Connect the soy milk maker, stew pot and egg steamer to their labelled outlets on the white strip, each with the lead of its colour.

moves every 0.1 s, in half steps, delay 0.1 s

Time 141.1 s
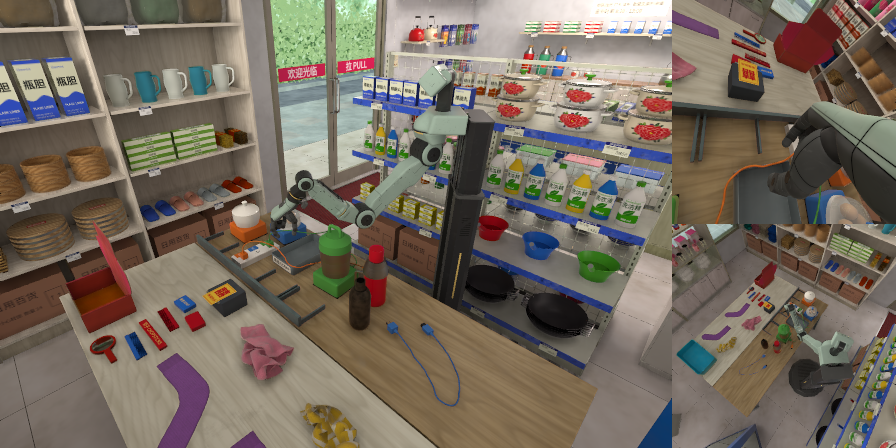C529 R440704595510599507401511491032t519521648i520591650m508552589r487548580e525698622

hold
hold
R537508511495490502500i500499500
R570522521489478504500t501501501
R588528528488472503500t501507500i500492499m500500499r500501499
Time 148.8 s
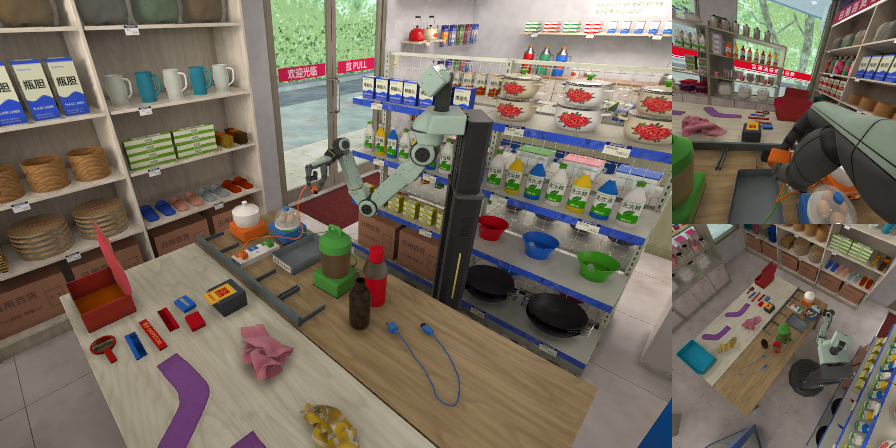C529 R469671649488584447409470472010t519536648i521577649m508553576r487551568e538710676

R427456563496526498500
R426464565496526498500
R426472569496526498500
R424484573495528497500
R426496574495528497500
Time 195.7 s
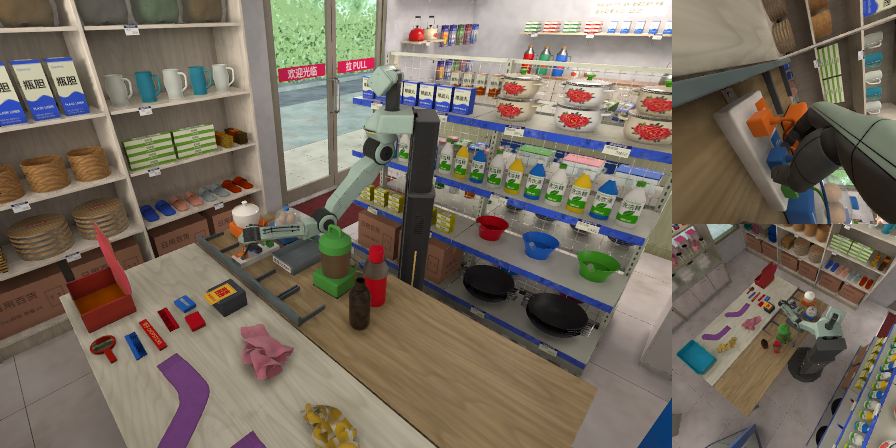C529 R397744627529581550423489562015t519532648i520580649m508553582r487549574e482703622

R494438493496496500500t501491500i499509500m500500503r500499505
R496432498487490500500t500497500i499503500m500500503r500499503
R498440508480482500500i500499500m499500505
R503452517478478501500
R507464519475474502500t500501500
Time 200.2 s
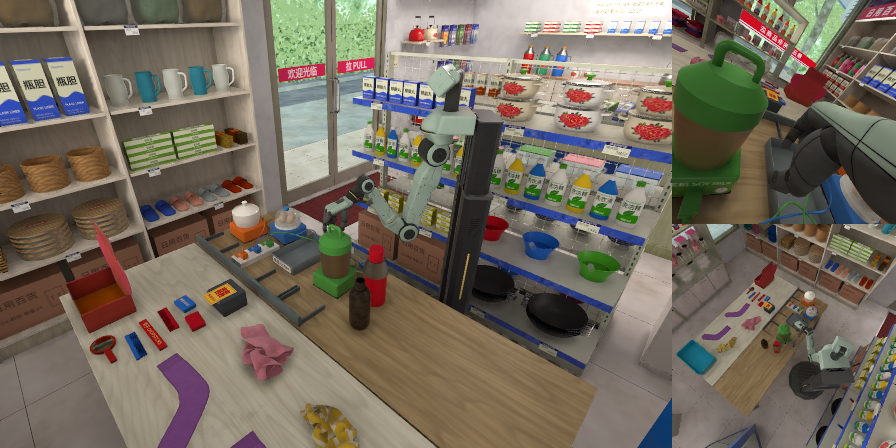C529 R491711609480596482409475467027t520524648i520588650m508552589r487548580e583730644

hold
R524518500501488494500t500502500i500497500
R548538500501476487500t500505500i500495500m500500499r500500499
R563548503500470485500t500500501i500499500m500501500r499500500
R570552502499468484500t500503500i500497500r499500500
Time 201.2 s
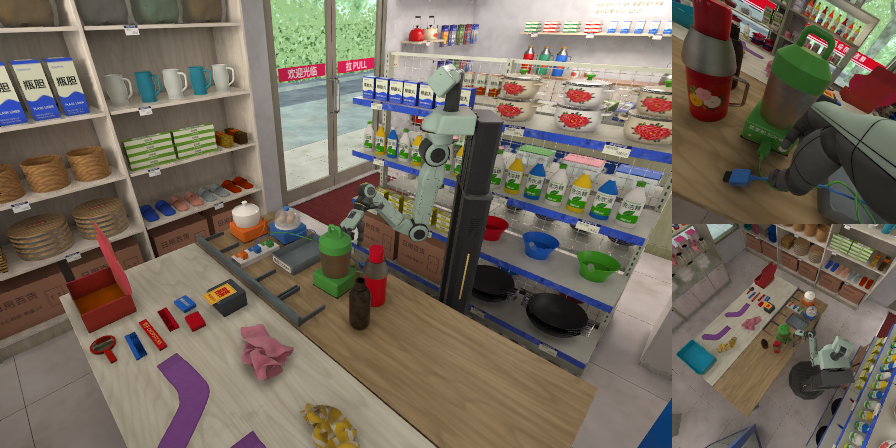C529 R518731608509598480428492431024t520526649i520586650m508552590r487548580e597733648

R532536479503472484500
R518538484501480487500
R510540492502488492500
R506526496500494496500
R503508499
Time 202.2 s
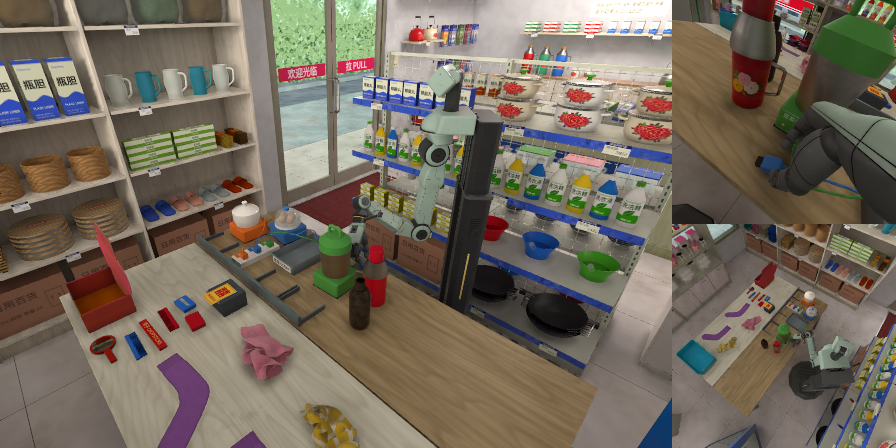C529 R526746604524596484444500417024t520526649i520586650m508552590r487548580e600733648

R505536498499500502500
R503520499
hold
hold
hold
Rt500503500i500497500
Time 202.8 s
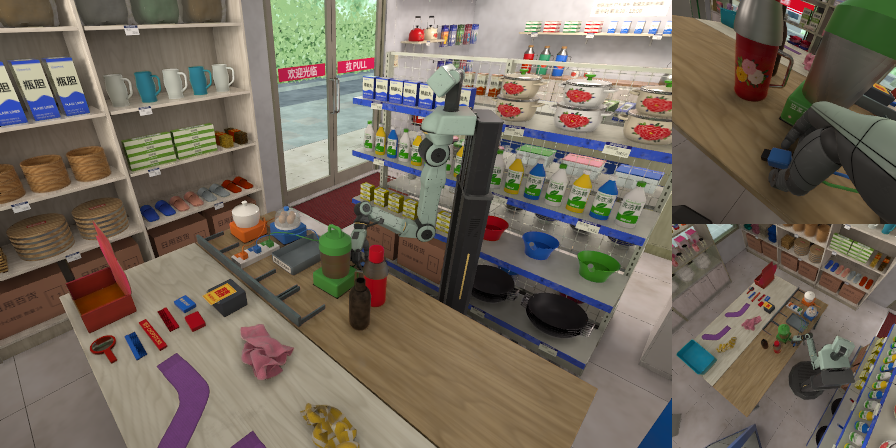C529 R528752603523596483444499417024t520526649i520586650m508552590r487548580e606733649

Rt500505500i500496500
Ri500496500
Rt500504500i500496500
Rt500504500i500496500
Ri500495500
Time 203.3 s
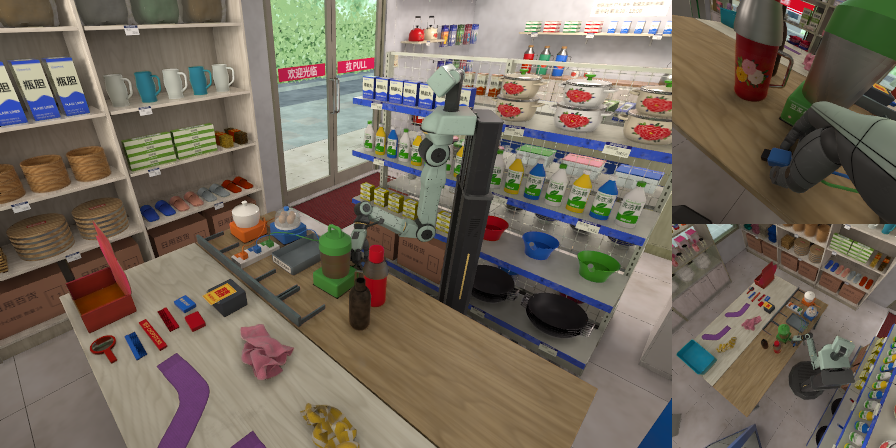C529 R528752603523596483444499417016t520532649i520582650m508552589r487548580e606733649

Rt500504500i501495500
Rt500504500i501495500
Rt500504499i501495499r500500499
Rt501514496i502486496m500500497r500500497
Rt502523492i503477492m500500496r500500496
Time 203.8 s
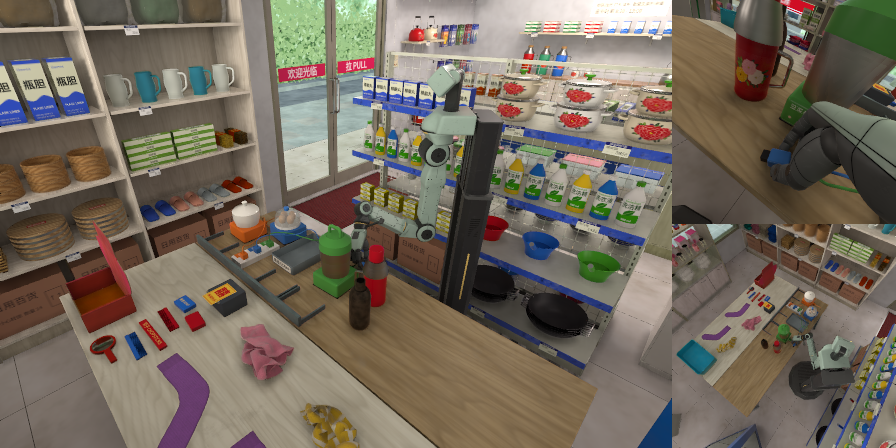C529 R528752603523596483444499417011t520534649i521578650m508552589r487548580e606733649

Rt503526491i504476491
Rt502526492i504474491m500500496r500500496
Rm500500496
Rm500500496r500500497
Rm500500496r500501497
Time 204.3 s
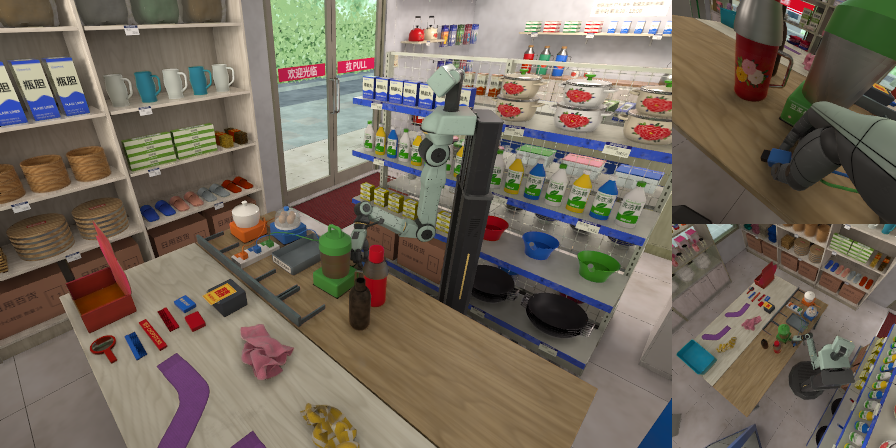C529 R528752603523596483444499417009t519536648i521577650m508552583r487548574e606733649

hold
R498486508500504500500t503525491m500500496r500501497
R497460525498512499500
R497450545496520498500m500501497r500501497
R497460563496528498500
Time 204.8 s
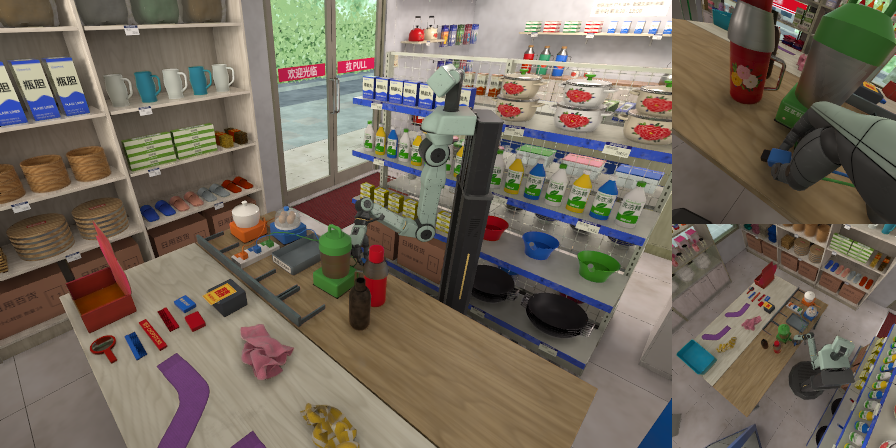C529 R527747607522596481439498421009t520536648i521577650m508552578r487550570e606733649

R498470572496532498500
R497476573496534498500m500501499r500502499
R492480574496536498500
R487480576496536498500
R479482578498534499500
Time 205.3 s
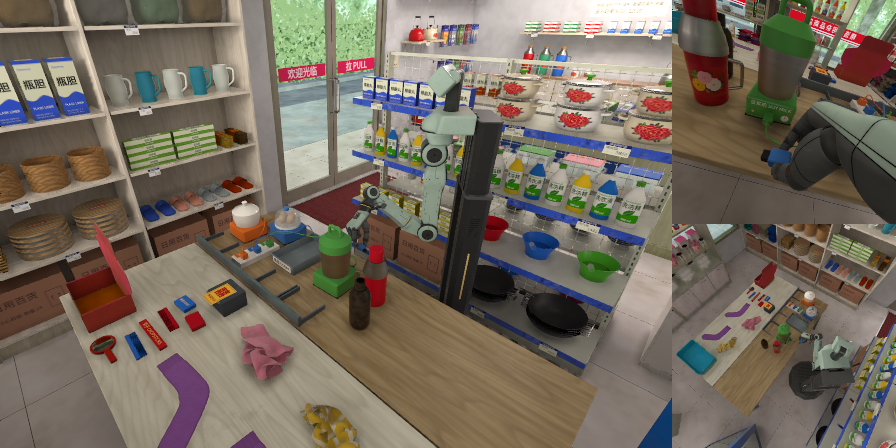C529 R525739626515594470417495445010t520536648i521577650m508554576r487552567e610733648

R471482581498534499500
R464482582498536499500
R461484583498536499500
R458486582497536501500
R457488579497536501500
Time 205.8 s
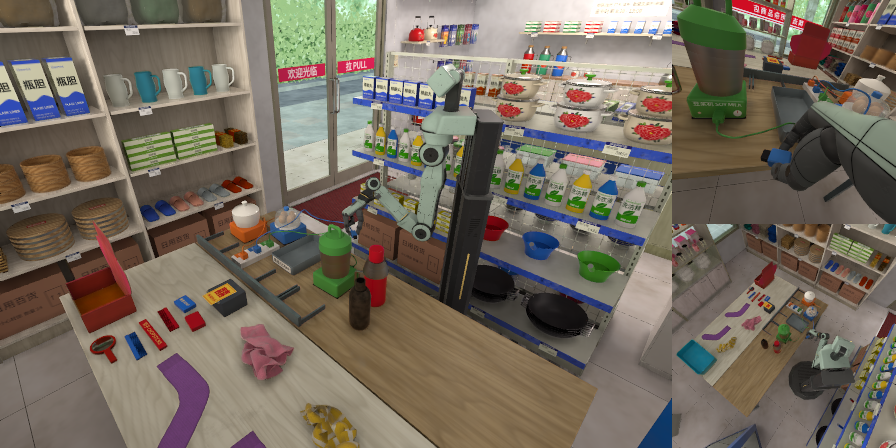C529 R516734649504593463403494476010t520536648i521577650m508554576r487552567e605733649

R456490576497534501500
R455492574497534501500
R453494573496536500500
R449494571495536502500
R446498568495536502500
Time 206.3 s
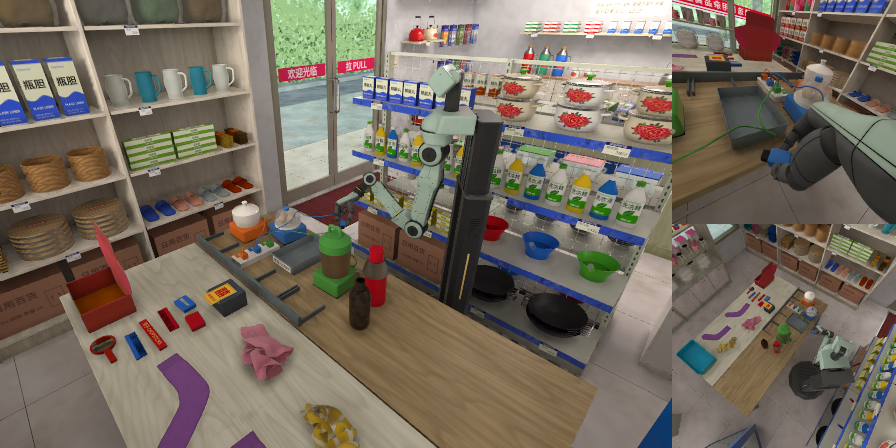C529 R503731669490591460401494510010t520536648i521577650m508554576r487552567e598733655

R441502565495536502500
R441504561495534502500
R444508554497532501500
R456506537499524502500
R480504515
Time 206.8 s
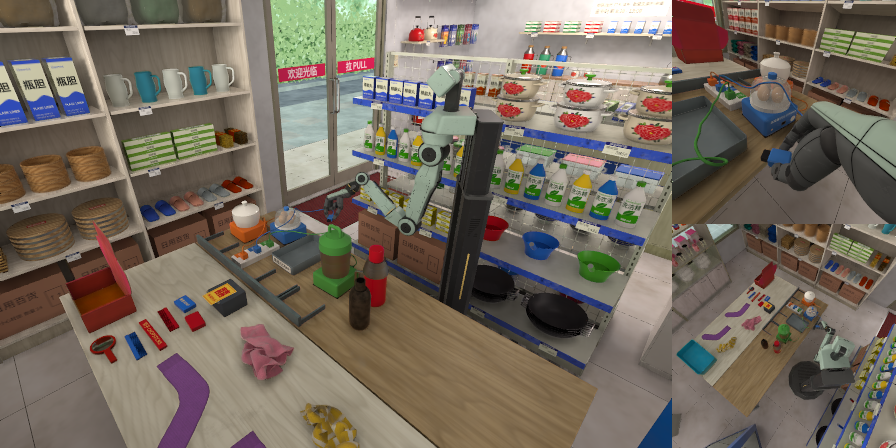C529 R487732686477589460408495540010t520536648i521577650m508554576r487552567e590731660

R495500502502504501500
R500500500
hold
R493506506499504502500
R471520524497514503500
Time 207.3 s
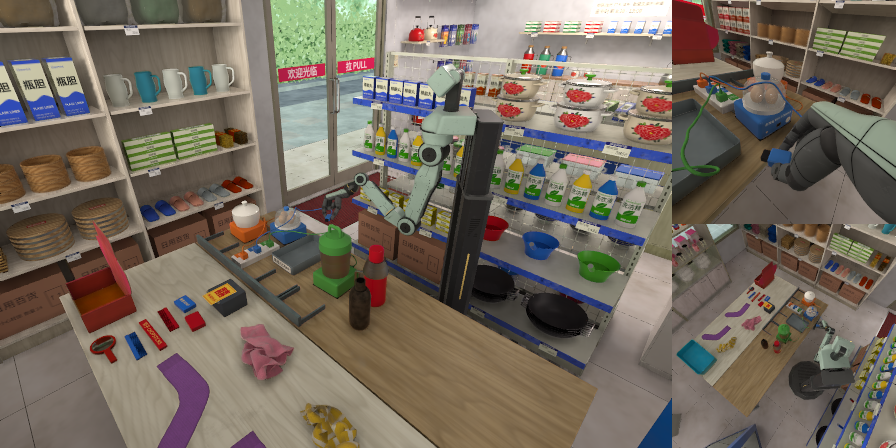C529 R485732687475589461410494543010t520536648i521577650m508554576r487552567e589731660

R452534537495526502500
R446538541493532501500
R446536536492536503500
R446534530494538504500
R444532525494538504500
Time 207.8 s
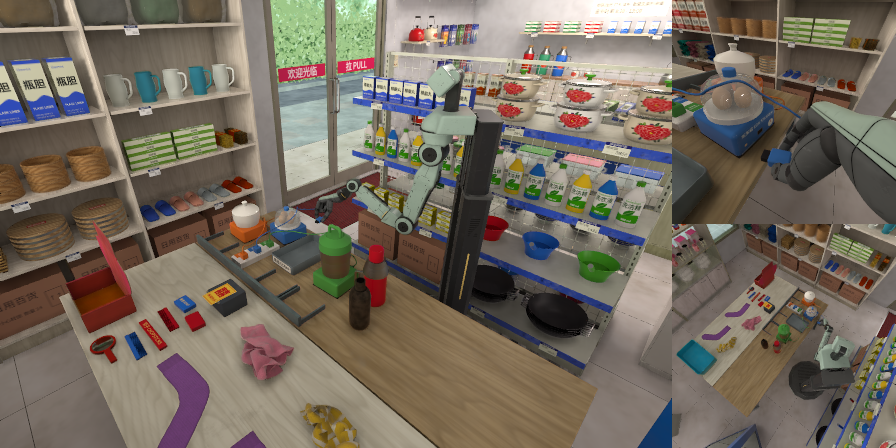C529 R472741697464585463424496565010t520536648i521577650m508554576r487552567e586730661

R441530519494534504500
R442528511495528502500t504525492
R449520501497518501500t503526491i505473490
R463512494
R480504495
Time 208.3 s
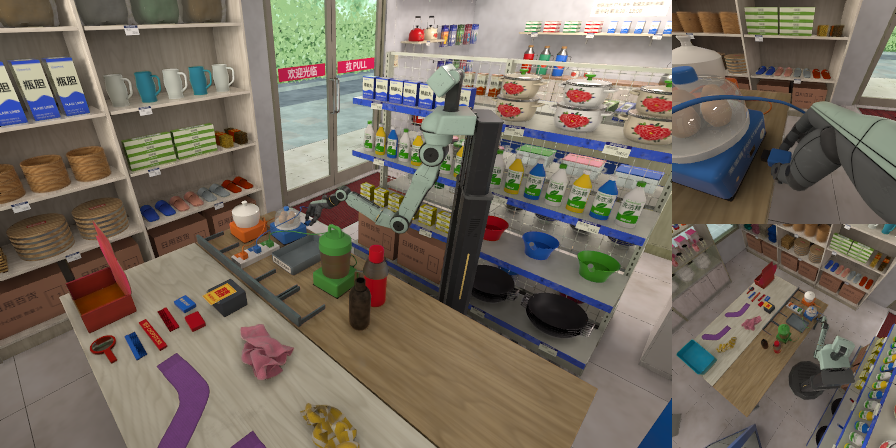C529 R456749700454583469442499582010t520536648i521577650m508554576r487552567e579729661

hold
hold
R497500497502502501500
R492502494502504501500
R491502491
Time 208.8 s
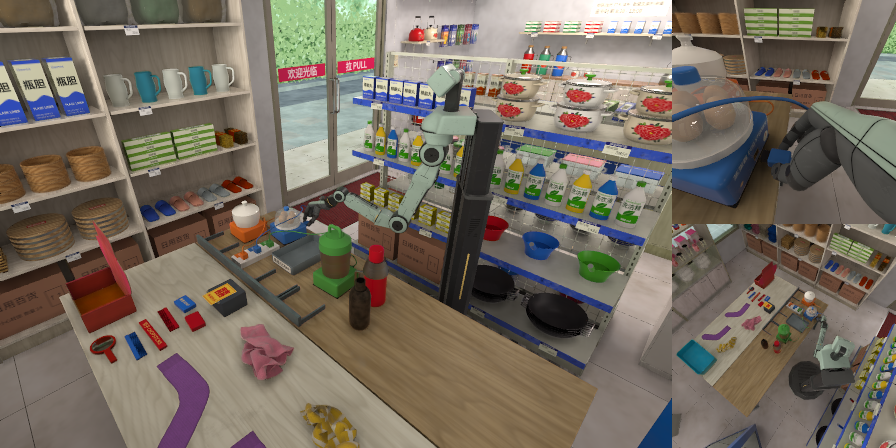C529 R454749699454583470443498582010t519536648i522577650m508554576r487552567e577728661

R492500494500502500500
R492500494
R492500494
R492498494
R493498492
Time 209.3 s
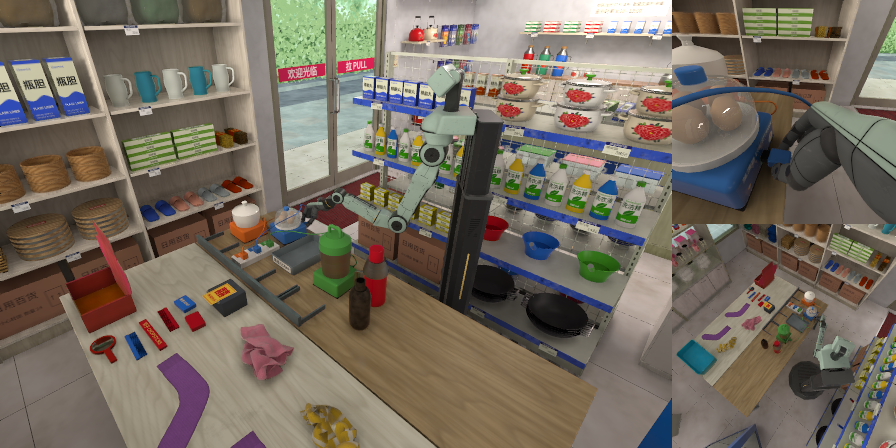C529 R452749697453583471444498583010t519536648i522577650m508554576r487552567e576728661

R493500492
R491500491
R491500491
R491500491
R491500491
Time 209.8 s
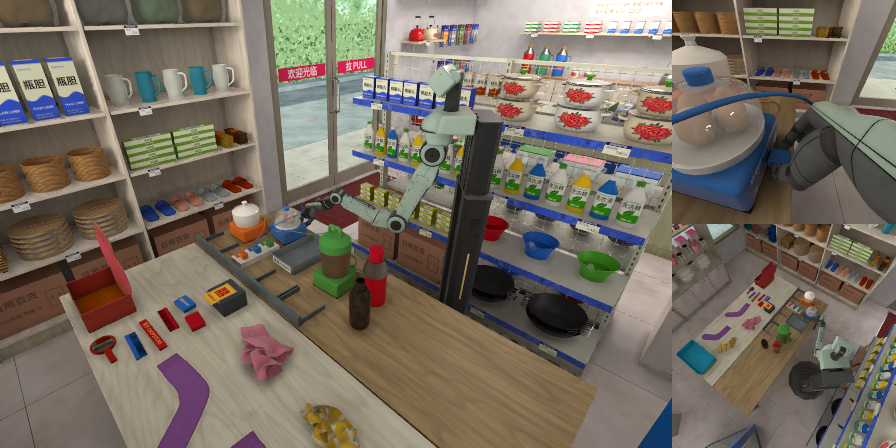C529 R450749696453583471445498583010t519537648i522577650m508554576r487552567e575727661

R491500491
R493500492
R495500496
hold
hold
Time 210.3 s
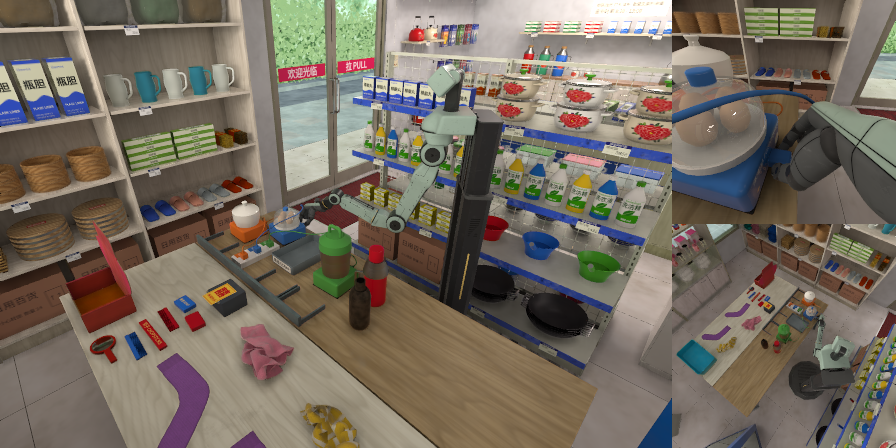C529 R448749695453583471444498583010t519537648i522577650m508554576r487552567e573727661

hold
R499500497
hold
R498500499
R498500499
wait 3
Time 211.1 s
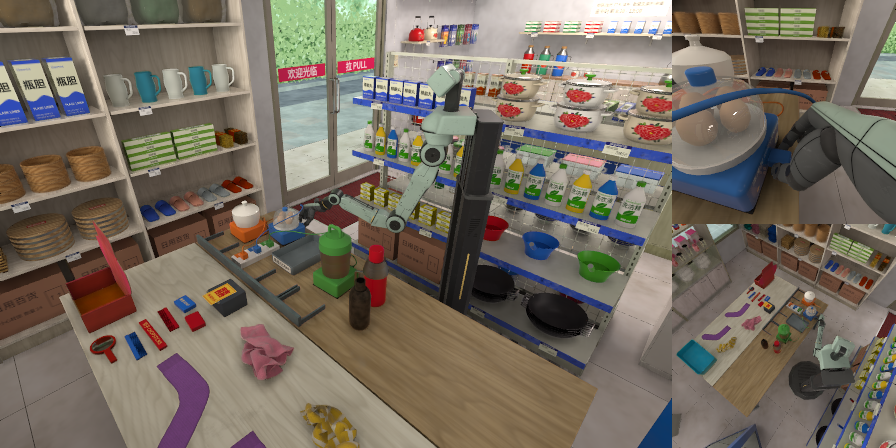C529 R448749694453583471444498583010t519537648i522577650m508554576r487552567e573727660

R503498499t502517495i502482494m500499503r500498502
Rt501500499i499499498m500498509r500497508
R504494502t500489501i498510500m500499508r500499508
R511472501t500487501i498512500m500499506r500498510
R522448499t500487500i498511500m500500503r500499506
R536436493499500502500t500495500i499504500m500500503
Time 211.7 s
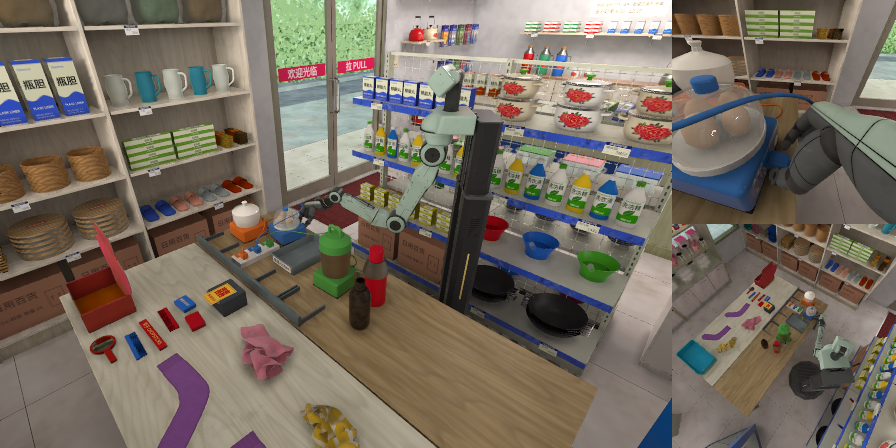C529 R450745694453583471444498583024t519526649i520587650m508552585r487549578e574727660

R548434487497500503500m500500505
R555438481494500504500
R559442477493498506500
R561442478493498506500
R558442479493500506500
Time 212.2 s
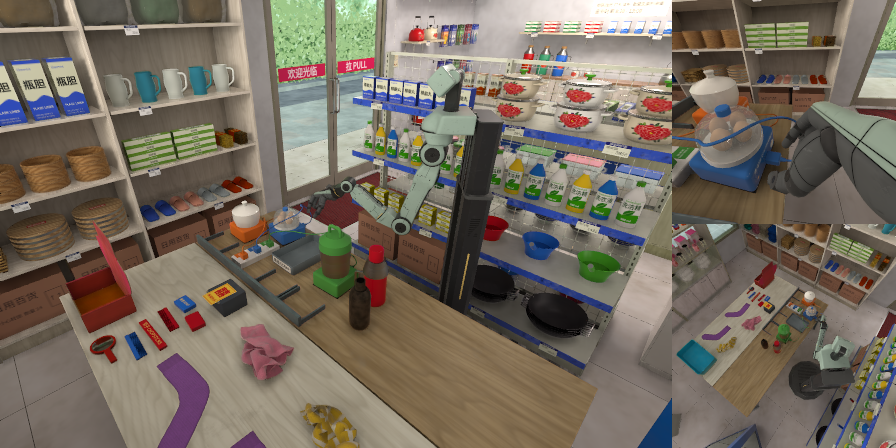C529 R464727689449580468445498583028t519523649i519589650m508552590r487549580e580729659

R557438482496500505500
R556436484496498505500
R547434489494498504500
R539436496495498502500
R531444499
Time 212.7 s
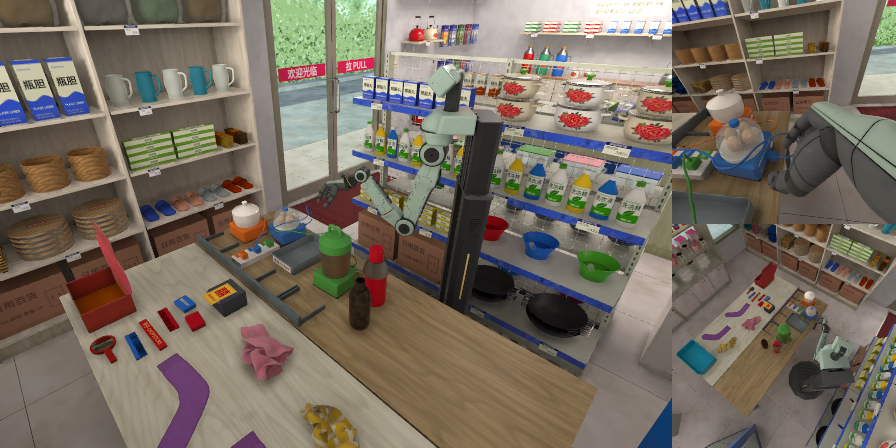C529 R479709685445576464445499583028t519523649i519589650m508552590r487549580e585731658

R522456501497500501500
R510476502
hold
hold
hold
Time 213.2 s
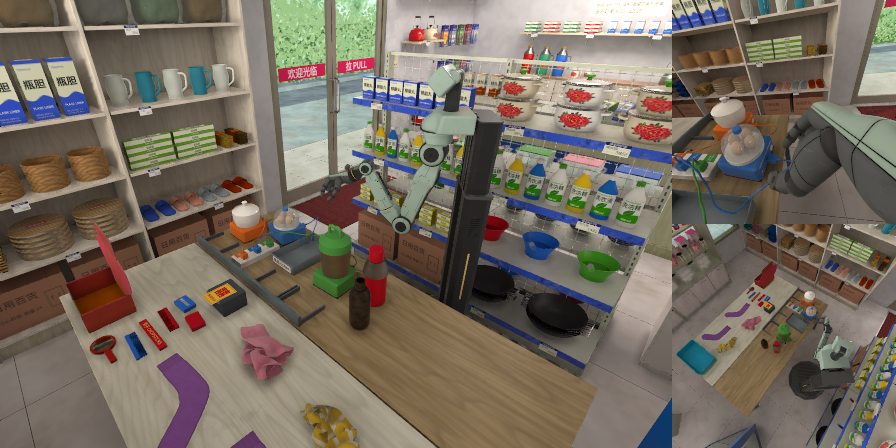C529 R483702685445575463445500583028t519523649i519589650m508552590r487549580e582729661

hold
hold
hold
hold
hold
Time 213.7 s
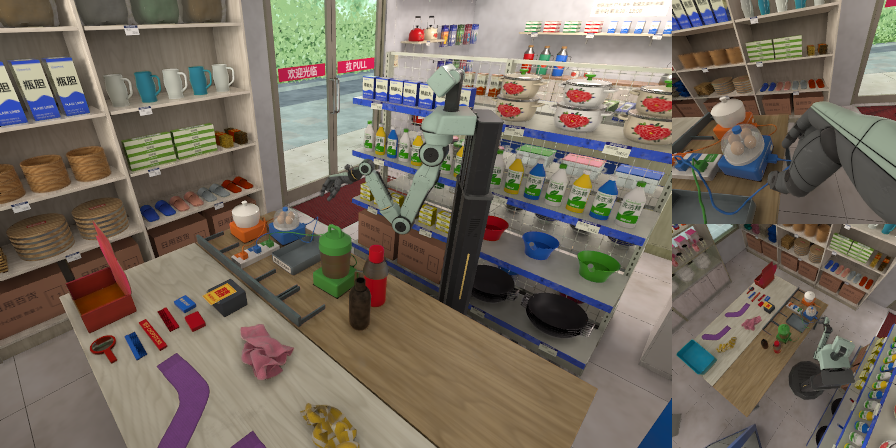C529 R483702685445575463445500583028t519523649i519589650m508552590r487549580e582729661

hold
hold
hold
hold
hold
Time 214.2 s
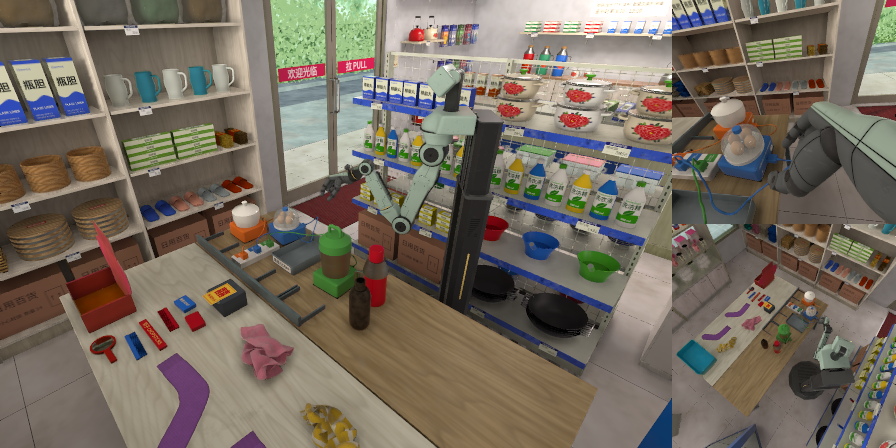C529 R483702685445575463445500583028t519523649i519589650m508552590r487549580e582729661

hold
hold
hold
hold
hold
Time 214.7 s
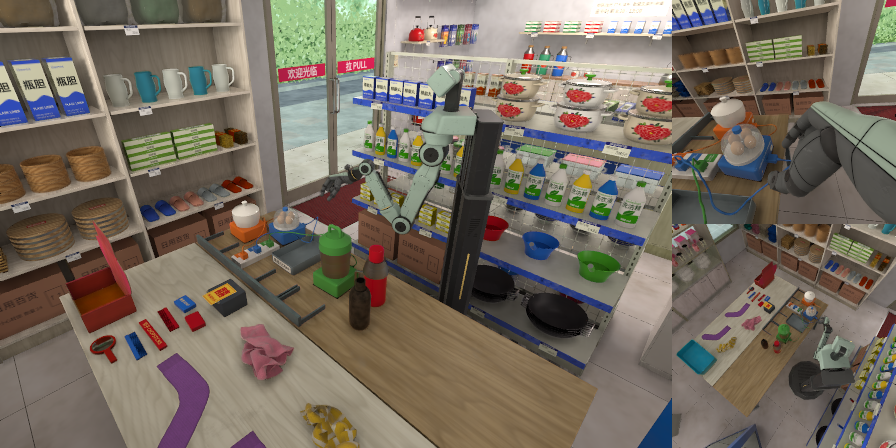C529 R483702685445575463445500583028t519523649i519589650m508552590r487549580e582729661

done
